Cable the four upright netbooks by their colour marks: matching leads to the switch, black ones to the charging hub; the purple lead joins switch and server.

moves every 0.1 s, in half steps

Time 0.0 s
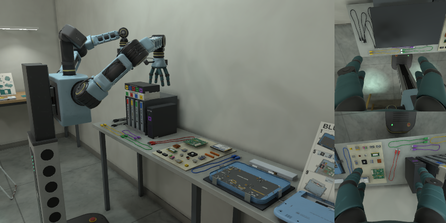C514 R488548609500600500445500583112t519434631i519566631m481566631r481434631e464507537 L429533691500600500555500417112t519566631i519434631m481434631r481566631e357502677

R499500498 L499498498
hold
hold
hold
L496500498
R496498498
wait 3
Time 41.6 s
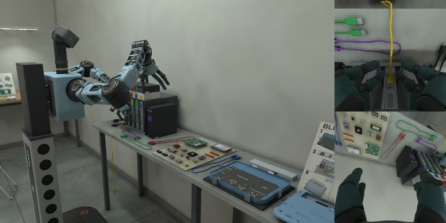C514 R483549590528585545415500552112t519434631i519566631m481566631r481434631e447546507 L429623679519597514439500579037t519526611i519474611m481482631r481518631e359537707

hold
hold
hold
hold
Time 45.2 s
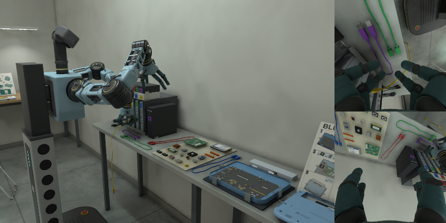C514 R483548590528585545415500552112t519434631i519566631m481566631r481434631e447546507 L433622650489596526406499465037t519526611i519474611m481482631r481518631e385538681

L511522484493432492500e512526488
L509530492494440494500
L505544497495458496500
L502550499
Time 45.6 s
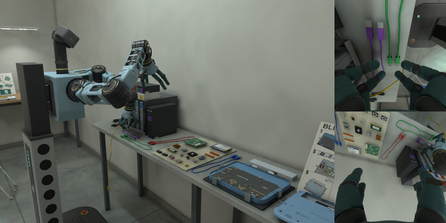C514 R483548591528585545415500552112t519434631i519566631m481566631r481434631e447546507 L435626648485597520421500439037t519526611i519474611m481482631r481518631e387543680

L497540499
hold
hold
hold
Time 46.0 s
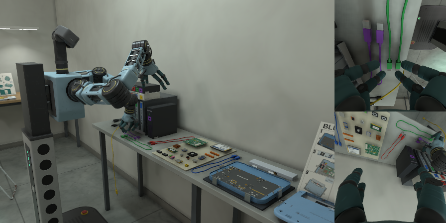C514 R483548590528585545415500552112t519434631i519566631m481566631r481434631e447546507 L435631648485597519423500436037t519526611i519474611m481482631r481518631e388546679

hold
hold
hold
hold
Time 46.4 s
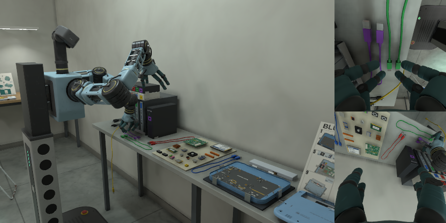C514 R483549590527585545415500552112t519434631i519566631m481566631r481434631e447546507 L435631648485597519423500436037t519526611i519474611m481482631r481518631e388546679

hold
hold
hold
hold
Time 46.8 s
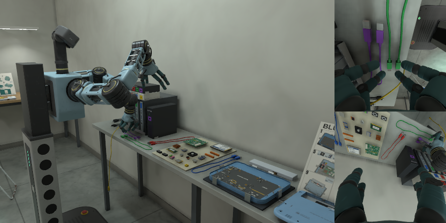C514 R483549590528585545415500552112t519434631i519566631m481566631r481434631e447546507 L435631648485597519423500436037t519526611i519474611m481482631r481518631e388546679

hold
hold
hold
hold
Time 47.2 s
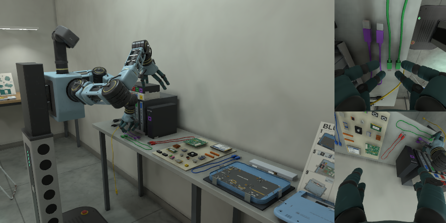C514 R483549590528585545415500552112t519434631i519566631m481566631r481434631e447546507 L435631648485597519423500436037t519526611i519474611m481482631r481518631e388546679

hold
hold
hold
hold
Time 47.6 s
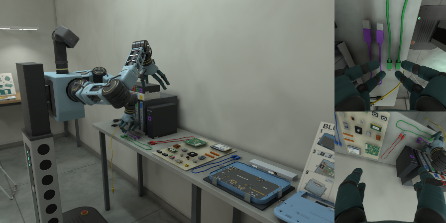C514 R483549590528585545415500552112t519434631i519566631m481566631r481434631e447546507 L435631648485597519423500436037t519526611i519474611m481482631r481518631e388546679

L505514504
L509528507500502500500
L507536508
L502534503
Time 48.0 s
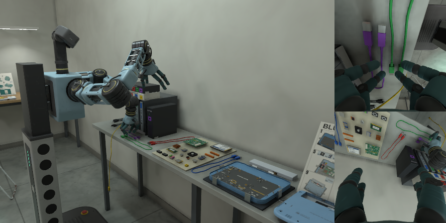C514 R483549590528585545415500552112t519434631i519566631m481566631r481434631e447546507 L437636649485597519422500437037t519526611i519474611m481482631r481518631e388548678

L495526499
L490518495
L490510495
L495508499
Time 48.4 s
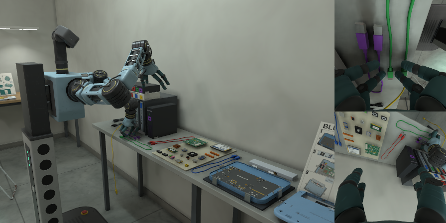C514 R483548590528585545415500552112t519434631i519566631m481566631r481434631e447546507 L436639648485597519422500437037t519526611i519474611m481482631r481518631e389551678

hold
hold
hold
hold
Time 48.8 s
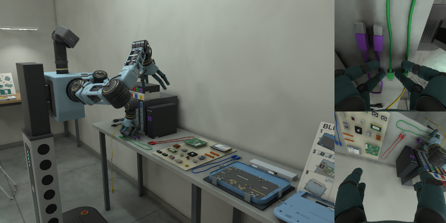C514 R483549591527585545415500552112t519434631i519566631m481566631r481434631e447546507 L436640648485597519422500437037t519526611i519474611m481482631r481518631e389551678

Lm500515498r500485497
Lm500520491r500479491
Lm500520491r500480491
Lm500520490r500480490
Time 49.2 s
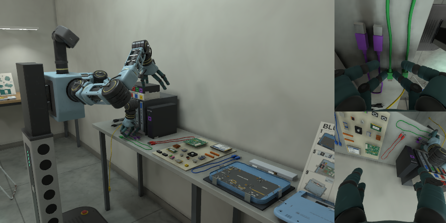C514 R483549590528585545415500552112t519434631i519566631m481566631r481434631e447546507 L436640648485597519422500437037t519526611i519474611m481488630r481512630e389551678

hold
hold
hold
hold
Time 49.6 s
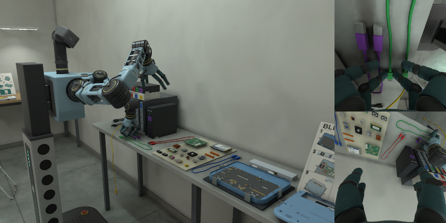C514 R483549590528585545415500552112t519434631i519566631m481566631r481434631e447546507 L436640648485597519422500437037t519526611i519474611m481488630r481512630e389551678

hold
L497474499
L497448499499502498500e495468508
L495416499497516495500e485438518
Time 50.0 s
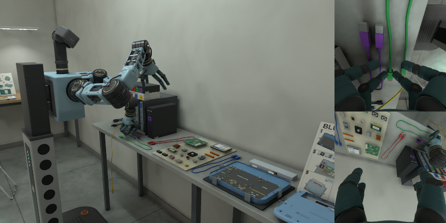C514 R483549590527585545415500552112t519434631i519566631m481566631r481434631e447546507 L436635648486597519422501438037t519526611i519474611m481488630r481512630e388549679

L489396497496534489500
L483372494496552481500
L478356494496562477500
L476344496496568474500
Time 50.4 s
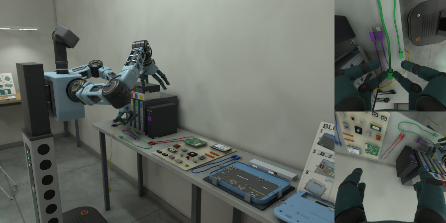C514 R483549590527585545415500552112t519434631i519566631m481566631r481434631e447546507 L434613647502598518408509462037t519526611i519474611m481488630r481512630e382535686

L476340498498570473500e421416552
L477336500500570472500e413424550
L478336502502568473500e414434542
L479336503503566475500e414448540
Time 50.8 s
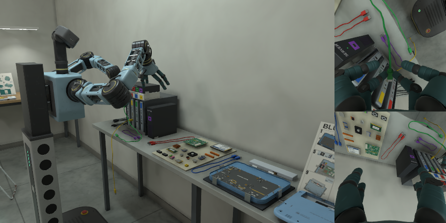C514 R483548590527585545415500552112t519434631i519566631m481566631r481434631e447546507 L431586647524596512403524501037t519526611i519474611m481488630r481512630e368521694

L480336505504562476500e419460532
L483336506506558475500e425468526
L483336506507554477500e432474519
L484334505507550477500e444476512
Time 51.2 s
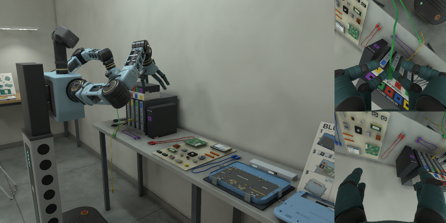C514 R483549591527585545415500552112t519434631i519566631m481566631r481434631e447546507 L429559648540591505413537533037t519526611i519474611m481488630r481512630e354515699

L485334507508548479500e455476506
L487334505509544480500e466474497
L487336505510540482500e477472488
L489336504511534484500e487468478
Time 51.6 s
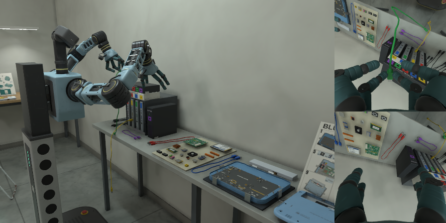C514 R483549591528585545415500552112t519434631i519566631m481566631r481434631e447546507 L427531648551586498429543555037t519526611i519474611m481488630r481512630e348511700

L488336503511530487500e497464467
L489334502512526488500e504458456
L489334502510524489500e511452444
L487334498511522491500e516448430
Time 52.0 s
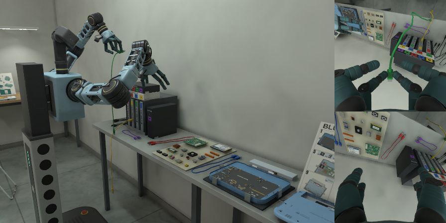C514 R483548590528585545415500552112t519434631i519566631m481566631r481434631e447546507 L426504648555583495441544568037t519526611i519474611m481488630r481512630e348504693

L477344493512518493500e514446419
L444386473511516496500e494456439
L413440456511512498500e472472473
L416522462512510500500e462500523
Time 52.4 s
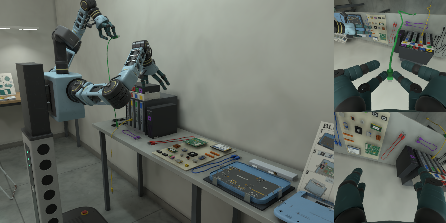C514 R483549590527585545415500552112t519434631i519566631m481566631r481434631e447546507 L417486643557582495449540576037t519526611i519474611m481488630r481512630e347496683

L440590478511508503500e466526556
L469638495510506505500e477544570
L489658504510506508500e485550568
L494664506510504513500e493550558
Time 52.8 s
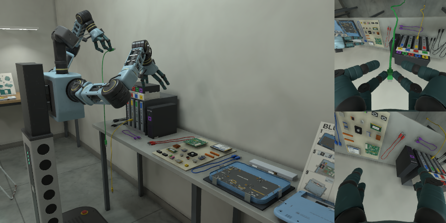C514 R483549591527585545415500552112t519434631i519566631m481566631r481434631e447546507 L412508642555583499451534580037t519526611i519474611m481488630r481512630e342502693

L493664504510504513500e497548549
L490662503509502515500e503544540
L491662505509500515500e509542534
L492662507508498516500e516538527
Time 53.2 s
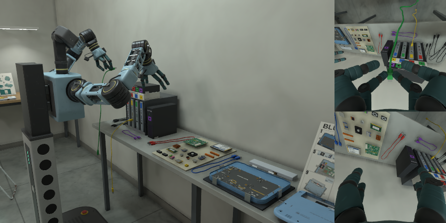C514 R483548590527585545415500552112t519434631i519566631m481566631r481434631e447546507 L411533643549587503449526582037t519526611i519474611m481488630r481512630e342509700

L492662507508498516500e522536522
L491660505508498516500e530534515
L490660503507496519500e537536511
L490660503507496519500e545538506
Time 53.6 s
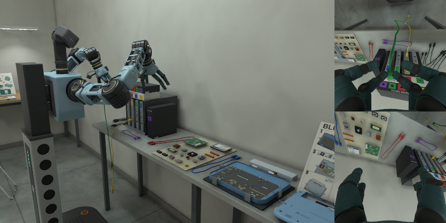C514 R483549590528585545415500552112t519434631i519566631m481566631r481434631e447546507 L411564644539592509445516582037t519526611i519474611m481488630r481512630e346515703

L493660504506496517500e552540501
L495660508506496517500e557544501
L500658512505496516500e558550500
L519652524505494516500e559556497
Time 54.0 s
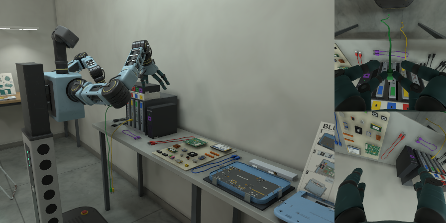C514 R483548590528585545415500552112t519434631i519566631m481566631r481434631e447546507 L411591646529595513442507581037t519526611i519474611m481488630r481512630e355522704

L540642539504494514500e553562499
L567626558504496511500e547564497
L582610570503496510500e538560498
L584588571504498507500
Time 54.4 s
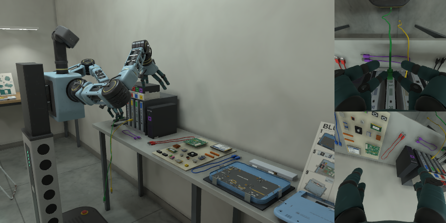C514 R483549591528585545415500552112t519434631i519566631m481566631r481434631e447546507 L421613655521597515439501579037t519526611i519474611m481488630r481512630e364533703

L577568566
L567548558503498501500
L557534548
L538518533
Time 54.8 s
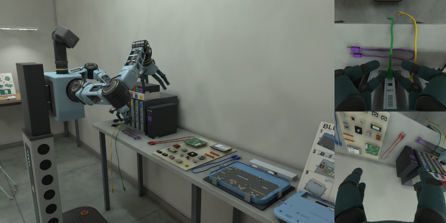C514 R483548590528585545415500552112t519434631i519566631m481566631r481434631e447546507 L432621664519597516438499579037t519526611i519474611m481488630r481512630e368540702

hold
L507500508
hold
hold
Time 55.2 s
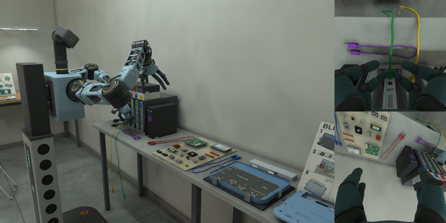C514 R483548590528585545415500552112t519434631i519566631m481566631r481434631e447546507 L434622665519597516438499579037t519526611i519474611m481488630r481512630e369541702

hold
hold
L503496505496500505500
L508494509492500510500
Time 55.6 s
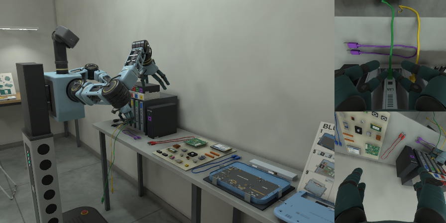C514 R483548590528585545415500552112t519434631i519566631m481566631r481434631e447546507 L435622665518597516438499579037t519526611i519474611m481488630r481512630e369541702

L513494513491500508500
L514494512
L514496512497500502500
L513498513
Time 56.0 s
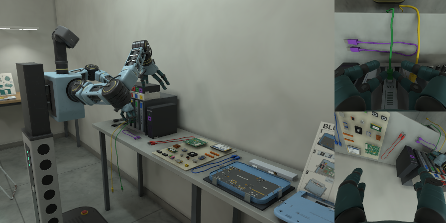C514 R483549591528585545415500552112t519434631i519566631m481566631r481434631e447546507 L437621668515598512438500579037t519526611i519474611m481488630r481512630e369542702

L513500513
L513500513
L511498510
hold
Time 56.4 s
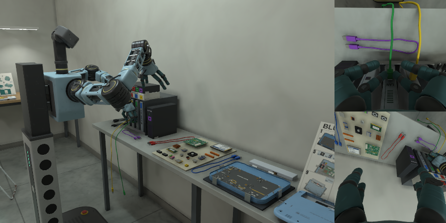C514 R483548590528585545415500552112t519434631i519566631m481566631r481434631e447546507 L439621669515598512438500579037t519526611i519474611m481488630r481512630e370543702

hold
hold
hold
Lm500516493r500484493
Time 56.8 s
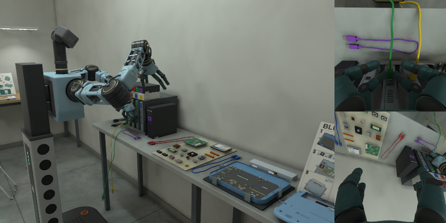C514 R483548590528585545415500552112t519434631i519566631m481566631r481434631e447546507 L439621669515598512438500579037t519526611i519474611m481488630r481512630e370543701

Lm500492500r500508500
Lm500489499r500511499
Lm500489499r500511499
Lm500495500r500505500
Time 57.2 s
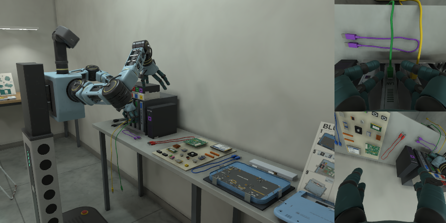C514 R484549591527585545415500552112t519434631i519566631m481566631r481434631e447546507 L440621670515598512438500579037t519526611i519474611m481478629r481522629e370543701

L495498499m500502501r500498501
Lm500505502r500495501
Lr500495501
Lm500503501
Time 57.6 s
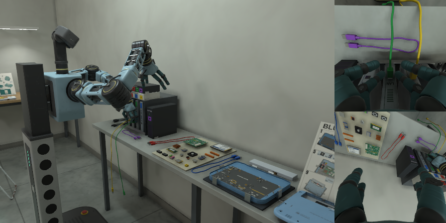C514 R483548590528585545415500552112t519434631i519566631m481566631r481434631e447546507 L440621669515598512438500579037t519526611i519474611m481482631r481518631e370543701

hold
hold
hold
hold
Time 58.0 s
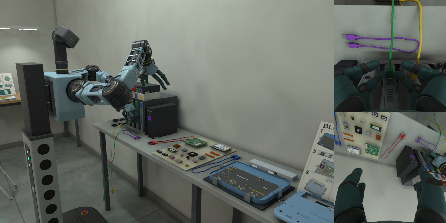C514 R483549590527585545415500552112t519434631i519566631m481566631r481434631e447546507 L440621669515598512438500579037t519526611i519474611m481483631r481517631e370543701

L491502496
L485504490501500497500e497494502
L479506485e497494502
L479506485502500496500e497494502
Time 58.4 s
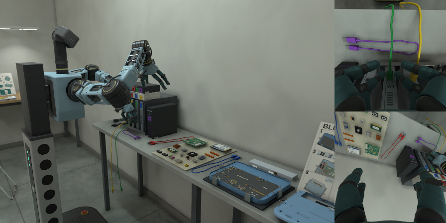C514 R483548591527585545415500552112t519434631i519566631m481566631r481434631e447546507 L438622668516598512438500579037t519526611i519474611m481483631r481517631e369542702

L484506489e497498502
L490502495e498500501
Le498500501
hold
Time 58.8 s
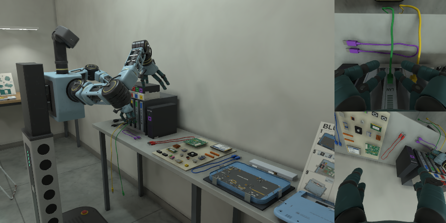C514 R483549590527585545415500552112t519434631i519566631m481566631r481434631e447546507 L436622667517598513438500579037t519526611i519474611m481483631r481517631e369542702

hold
Lm500516496r500484496
Lm500520491r500480491
Lm500520490r500480490
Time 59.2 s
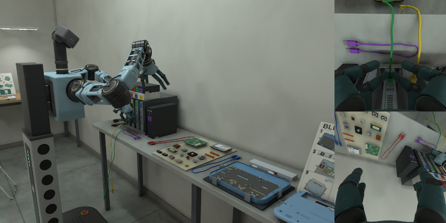C514 R483548590528585545415500552112t519434631i519566631m481566631r481434631e447546507 L436623667517598513438500579037t519526611i519474611m481491629r481509629e369542702

Lm500519489r500481489
Lm500519489r500481489
hold
hold
